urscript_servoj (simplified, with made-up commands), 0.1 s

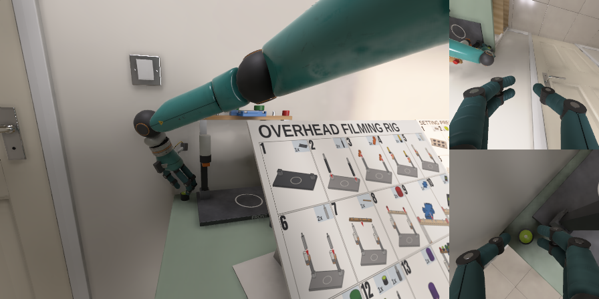R joints 93 46 -88 57 -107 82 23, 631 -341 44, 6 -43 -90, -98 -20 3, 42, tips 0 -30 145, 12 29 146, -12 29 146. L joints 149 -11 96 48 103 109 64, 576 -2 533, 38 -18 -91, 42 91 0, 28, tips 0 23 145, 12 -22 147, -12 -22 147. Torso joints 450. Base. Head -46 11. Camera 170 -67 268, 69 -70 -18, -72 -70 0
right: servoj([1.6168, 0.8044, -1.5321, 0.9935, -1.8627, 1.4371, 0.4038])
right: rq_move(170)
right: set_thumb([0.000, -0.030, 0.145])
right: set_index([0.012, 0.029, 0.146])
right: set_middle([-0.012, 0.029, 0.146])
left: servoj([2.6074, -0.1857, 1.6722, 0.8460, 1.8029, 1.8958, 1.1185])
left: rq_move(198)
left: set_thumb([0.000, 0.023, 0.145])
left: set_index([0.012, -0.022, 0.147])
left: set_middle([-0.012, -0.022, 0.147])
set_torso([0.450])
set_base([0.000, 0.000, 0.0000])
set_head([-0.7996, 0.1839])

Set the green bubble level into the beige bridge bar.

right: servoj([1.5929, 0.7863, -1.5373, 0.9735, -1.8726, 1.4121, 0.4088])
right: set_middle([-0.012, 0.028, 0.146])
left: rq_move(199)
set_base([0.000, 0.000, 0.0001])
set_head([-0.7977, 0.1852])
